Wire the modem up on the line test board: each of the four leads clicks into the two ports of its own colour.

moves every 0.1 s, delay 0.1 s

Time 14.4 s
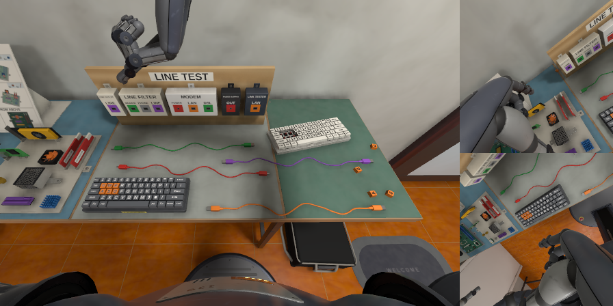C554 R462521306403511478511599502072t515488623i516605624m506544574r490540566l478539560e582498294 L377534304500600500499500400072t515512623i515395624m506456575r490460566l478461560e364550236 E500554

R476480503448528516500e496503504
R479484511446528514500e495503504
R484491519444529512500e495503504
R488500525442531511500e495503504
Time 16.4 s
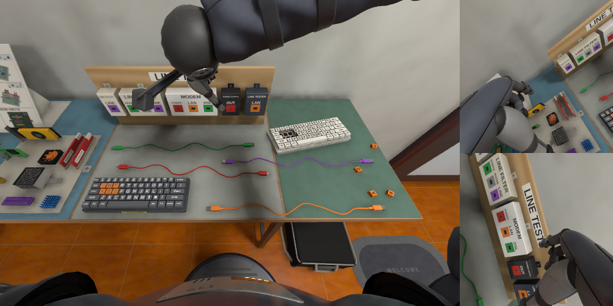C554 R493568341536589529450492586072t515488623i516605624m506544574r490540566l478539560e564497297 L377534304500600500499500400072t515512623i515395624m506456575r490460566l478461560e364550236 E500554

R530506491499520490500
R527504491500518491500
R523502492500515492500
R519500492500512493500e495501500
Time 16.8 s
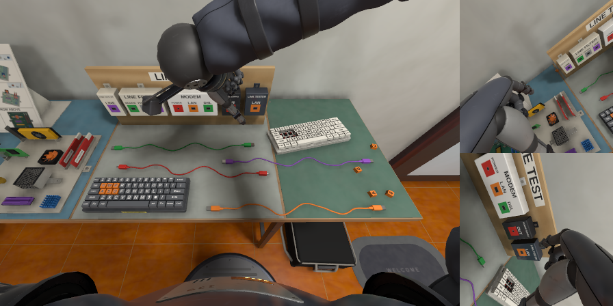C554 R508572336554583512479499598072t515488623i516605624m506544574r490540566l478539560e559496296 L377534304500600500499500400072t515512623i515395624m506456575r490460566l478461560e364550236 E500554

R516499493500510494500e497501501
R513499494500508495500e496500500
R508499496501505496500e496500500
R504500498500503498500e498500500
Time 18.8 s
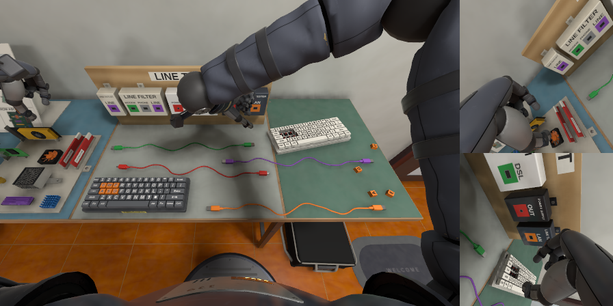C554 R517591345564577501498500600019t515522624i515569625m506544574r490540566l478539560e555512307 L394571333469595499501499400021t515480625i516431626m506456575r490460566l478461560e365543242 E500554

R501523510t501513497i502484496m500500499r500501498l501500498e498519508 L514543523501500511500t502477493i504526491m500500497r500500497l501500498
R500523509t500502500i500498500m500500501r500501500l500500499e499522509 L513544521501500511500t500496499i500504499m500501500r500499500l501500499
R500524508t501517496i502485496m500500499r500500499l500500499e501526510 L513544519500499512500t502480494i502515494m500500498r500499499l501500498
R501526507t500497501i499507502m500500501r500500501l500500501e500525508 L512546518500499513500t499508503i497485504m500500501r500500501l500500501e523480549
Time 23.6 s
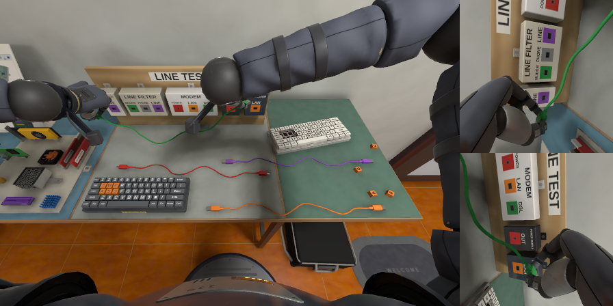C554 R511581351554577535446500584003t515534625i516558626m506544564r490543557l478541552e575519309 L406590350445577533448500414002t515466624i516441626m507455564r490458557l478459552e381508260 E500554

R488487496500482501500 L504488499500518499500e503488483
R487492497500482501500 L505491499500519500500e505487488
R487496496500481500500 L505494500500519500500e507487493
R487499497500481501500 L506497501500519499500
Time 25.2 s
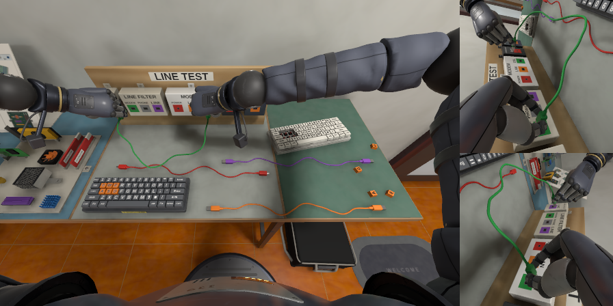C554 R486596355498577563400498498003t515534624i516559626m506545563r490543557l478542552e586531310 L418598356502578563400502502002t515466624i516441626m507455564r490458557l478458552e384508268 E500554

R497516513i501491497m500499501 L503511510
R499510510 L502507507
R500505507 L501504505
R500502503
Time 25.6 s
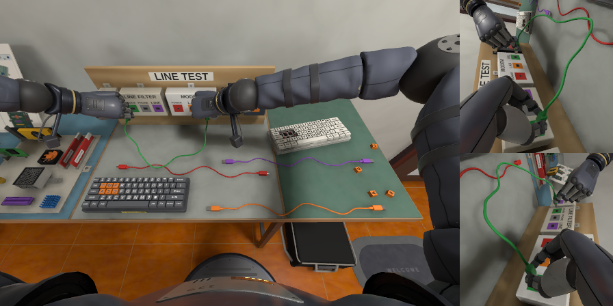C554 R485603360498577563400498498002t515534625i516558626m506544564r490543557l478542552e582537312 L420603360502578563400502501002t515466624i516441626m507455564r490458557l478458552e385513274 E500554

hold
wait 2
L500500500
hold
R501500501i501492498 L500500501
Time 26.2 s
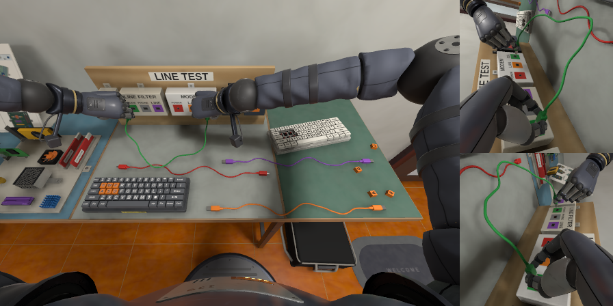C554 R485603361498577564400498498002t515534625i516558626m506544564r490543557l478542552e582537312 L420603361502578563400502501002t515466624i516441626m507455564r490458557l478458552e385513274 E500554

R501499504500499500500t501508498i501493498r500500501l501499500 L501499505500500499500t500493498i501507498m500500501
R501498507499498501500t501507498m500500501l501499501 L502498507499500498500t500494498r499500501l501500501
R500499507r500499501 L501499506i501506498
R500500505 L500499505500500499500t501494498m500501501l501501501
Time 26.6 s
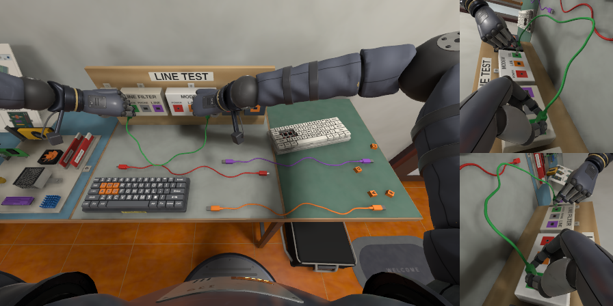C554 R485603363496578563400497497002t516534625i516559626m506544565r490543557l479541552e582536312 L420603363503578562400503501003t515466624i516441626m507455564r490458557l478458552e385514276 E500554

R500500503m500500501r500499501l500500501 L500500504r500500501l500501501
R500499504 L500500504m500501501
R500499504 L500500504
R500500504t500506498m500500501 L500500504m500500501
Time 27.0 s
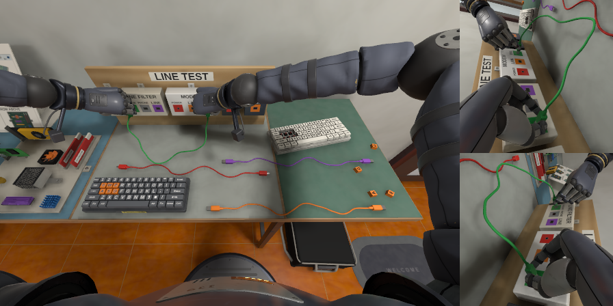C554 R485603365496578563400497497002t516534625i516559626m506544566r490542558l478541553e581535312 L420603365504578562400504502002t515466624i516441626m507456565r490458558l478459553e386515278 E500554

Rt500507498 Li501507498
Rt500508498i501492498 Lt499492498i501508497
Rt500509497i501491497m500500499l500500499 L500500502i501509497m500499499r500500499l501499499
Rt499510497i501489497m500500498r499501499 Lt500490497i502510496m500499498r500499498
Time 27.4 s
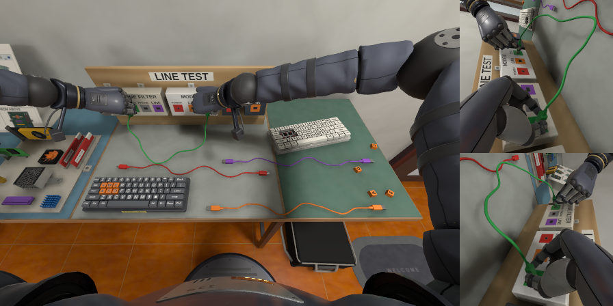C554 R485603366496578563400497496002t516534624i516559626m506544566r490542559l478541553e580535312 L420603366504578562400504502002t516466624i516441626m507456566r490458559l478459553e386515278 E500554

Rt500511497i502488496m500500497r499501498l500501498 Lt500489497i502511497l500499498
Rt500512496i502487495m500501498 Lt500488496i502512496m500500498r500499498
Rm500501498r500501498
hold
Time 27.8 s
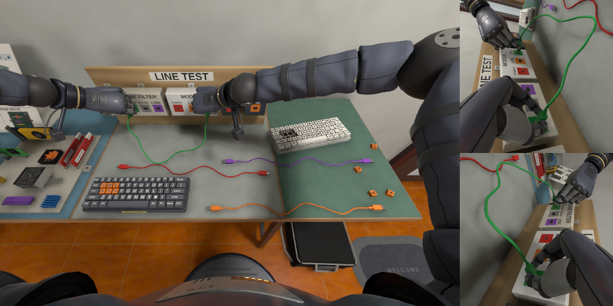C554 R485603366496578563400497496002t516534624i516558626m507545564r490543557l478542551e580535313 L420603366504578562400504501002t516465624i516441626m507455564r490457556l478458551e386515278 E500554

Rt500514495i502486495 Lt500487496i502514495
R501501503500499500500t501524491i504476490m500499501r500500501 L500500503500501500500t501477491i504523490m500500501r500500501l501500501
R502501506500498500500t503534483i507466482 L500500505500503500500t503467484i506533482
R503501508500497500500 L499500507500504500500i507533482m499500500
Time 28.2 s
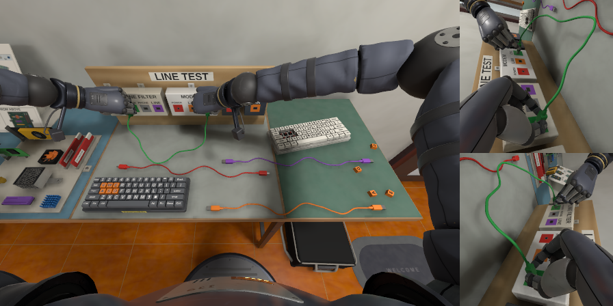C554 R485603366495578563400497495001t516535624i517558626m507545563r490543557l478542551e580535313 L420603366505578562400504503001t516465624i516442626m507455564r490457557l478458552e387515279 E500554

R503502509500496500500m500500499r500500499 L499501509500504500500m500500499r500500499l500500499
R503502510500495499500t503533484 L499501510501504501500
R504502512500496500500i507466481m500501499 L499501509501504501500
R503502514501497500500e500503501 L498502511500504500500
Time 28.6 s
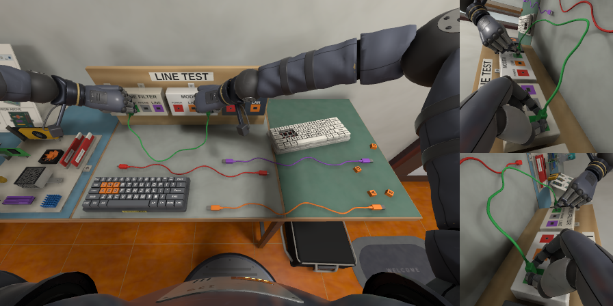C554 R485603368491578562401497488000t517536624i516558626m507545563r490543556l478542551e577529313 L420602368509578562400504509000t517464624i516442625m507455563r490457556l478458551e388516282 E500554

R504504515501497500500e513526504 L499503513500504500500
R504506514500498500500e511524503 L500504513
R504506512 L501504512
Rt500531485i507465481 L500505511501500500500
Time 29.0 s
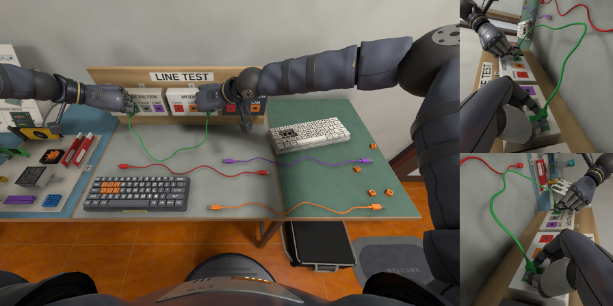C554 R485603370488578562401497484000t518537624i516559626m507545563r490543556l478542551e579534314 L420603369512578561401504514000t518463623i516442625m507455563r490457556l478458551e389518285 E500554

hold
L500504512
hold
hold
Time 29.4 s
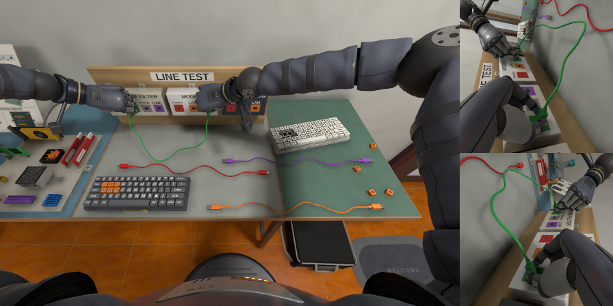C554 R486603370488578562401497484000t518537624i516559626m507545563r490543556l478542551e580534314 L420603370512578561401504514000t519463623i516441625m507455563r490457556l478458551e389518286 E500554

hold
Rt499531485 L501502506500493500500
R503506512 L502500501500487500500t500476490i505527488
Rt502531485 L501500501500490500500t501491497i502509497
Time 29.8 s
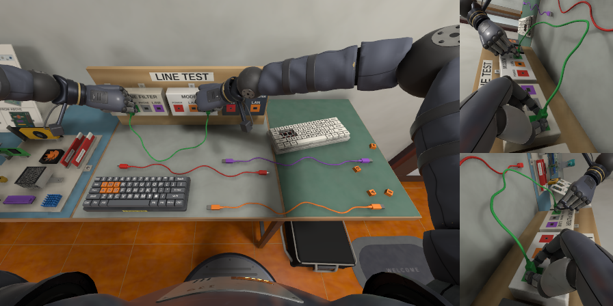C554 R485603370488578562401497484000t518537623i516559626m507545563r490543556l478542551e580534314 L420603369508578562400504507000t518463623i516441626m507455563r490457556l478458551e389517284 E500554

L500501502t501500500i500499500
L501502500500499501500t501502500i499498500
L501503496t501503500i499498500
R504506510 L501504491501500501500t501504499i499497499
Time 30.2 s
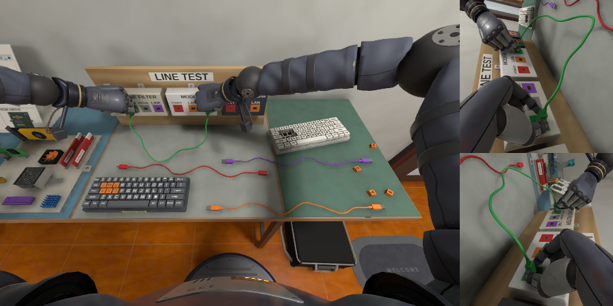C554 R485603370488578562401497484000t519537623i516559626m507545563r490543556l478542551e580534313 L420602367503578563400503501004t518466624i515439626m507455563r490457556l478458551e387515280 E500554

L501505489501499502500t499505500i500495499m500500502r500500503l500502504
L502504491501499502500t498504500i500496499m500501507r500501504l500501503
L502504494t497503501i500498500m500501505r500502507l501502506
L501503498500500501500r500501504
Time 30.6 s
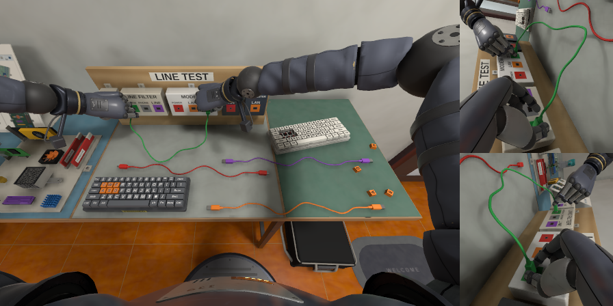C554 R485603370488578562401497484000t520537623i516559626m507545563r490543556l478542551e580534313 L420603362501576565400501500010t517470624i515434625m507456567r490458559l478460554e384515276 E500554

Lm500501504r500499503l500500503
L500502503r500500502l500500502
L500502503499500500500l500500502
Lm499500502
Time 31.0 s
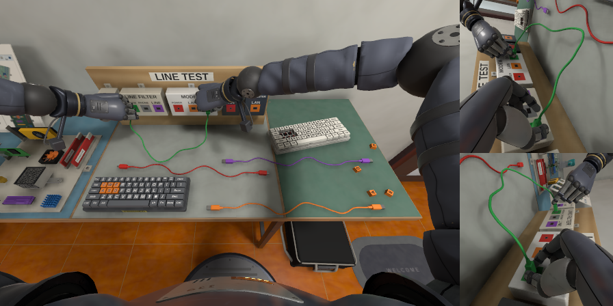C554 R485603370488578562401497484000t520537623i516559626m507545563r490543556l478542551e580534313 L420604361500576565400500500011t515472624i515434625m507458572r490459564l478460558e383515275 E500554

Lt500496500i500504500m499499502r500501502
L500501504
L499501505t499496500i500505500
Lt499496500i500505500
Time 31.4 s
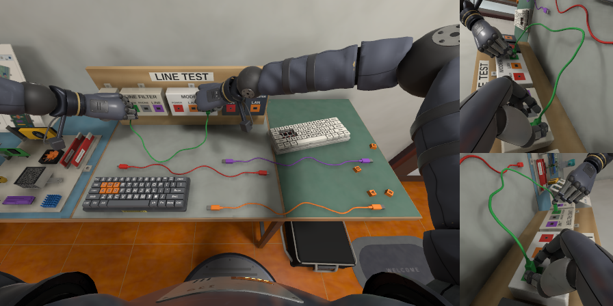C554 R485603370488578562401497484000t520537623i516559626m507545563r490543556l478542551e580534313 L420603361500576565400500500006t516469624i515437625m506457574r490460566l478461559e384514275 E500554

L500502504t500496500i501505500
Lt500496500i501505500
L500501504t500496500i500505500
Lt500496500i500505500
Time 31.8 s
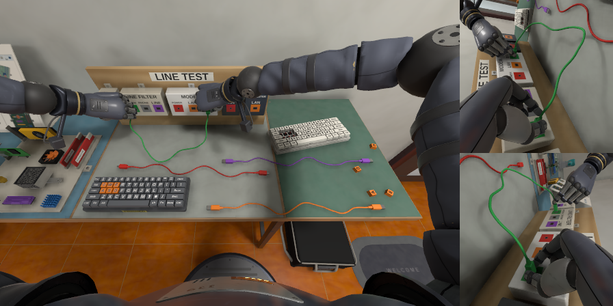C554 R485603370488578562401497484000t520537623i516559626m507545563r490543556l478542551e580534313 L420603362500576565400500500000t515464624i516442626m506457574r490460566l478461559e384515275 E500554

Lt500496500i500506500
Li500503500
Lt500495498i501507498
Lt501489497i502512496m500500497r500500497l501500498
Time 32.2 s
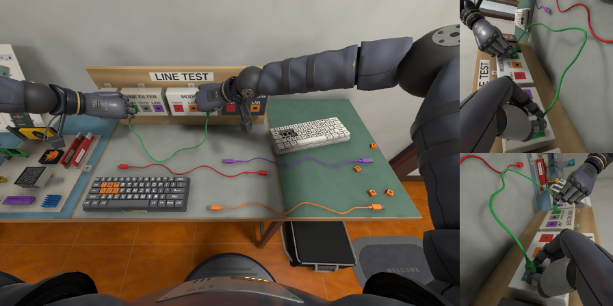C554 R485603370488578562401497484000t520537623i516559626m507545563r490543556l478542551e580534313 L420603362500576565400500500000t515462625i516445626m506457574r490460566l478461559e384514275 E500554

L500502506500501500500t501484495i503517494
L499502509500504500500t502483494i503517493m500500497l501500497
L498502513500506500500m500500497r500500497
R503506510 L497502515500507500500t501489496i502511496m500500497l500500498
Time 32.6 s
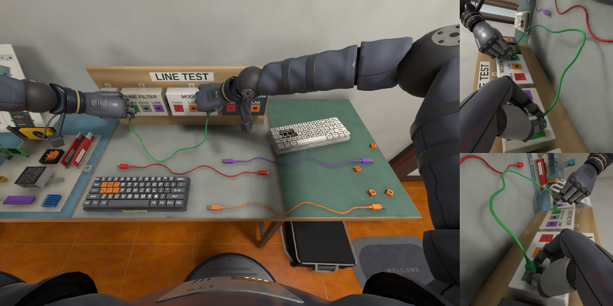C554 R486603370488578562401497484000t519537623i516559626m507545563r490543556l478542551e580534314 L420603363503577564400500504000t515462625i516447626m506457571r490460563l479461557e385515277 E500554

L497501517500506500500t500491497i502510497m500500497r500500497l500500498
R504506510 L499503517500504501500r500499498l500499498
L498502519501502501500
L496502519
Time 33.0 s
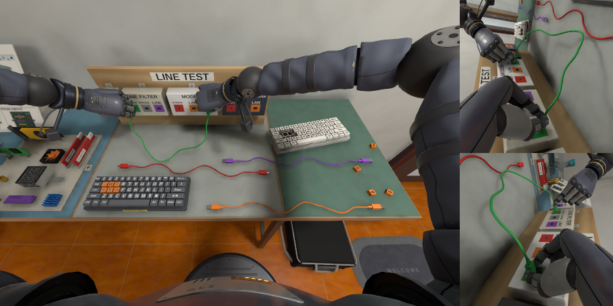C554 R486603371488577562401497484000t519537623i516559626m507545563r490543556l478542551e580535314 L420603365509577563401501513000t521460624i517448626m506456568r491460560l479460554e387516281 E500554

L498503520
L502504520
hold
L500506515
